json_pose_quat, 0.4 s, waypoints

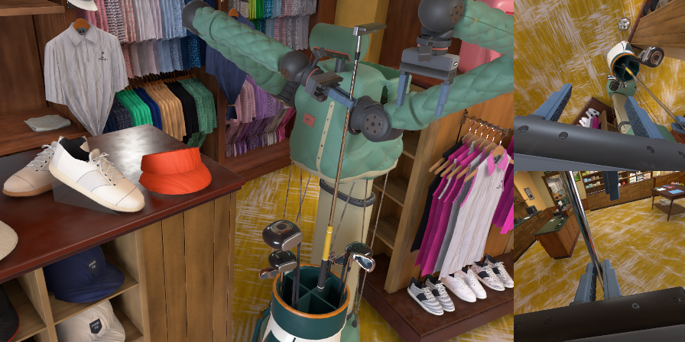R 500 389 1622, -10 95 -28, 99 10 0, 11. L 537 603 1682, 0 0 -100, 10 -99 0, 82. Camera 1481 1075 1996, -61 -65 -46, -74 67 5
{"right": {"position": [0.500, 0.389, 1.622], "rotation": [0.445, -0.536, -0.594, -0.402], "gripper": 0.011}, "left": {"position": [0.537, 0.603, 1.682], "rotation": [0.002, -0.999, -0.050, 0.002], "gripper": 0.082}}

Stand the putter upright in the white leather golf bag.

{"right": {"position": [0.501, 0.388, 1.539], "rotation": [0.446, -0.537, -0.594, -0.401], "gripper": 0.000}, "left": {"position": [0.532, 0.582, 1.682]}}
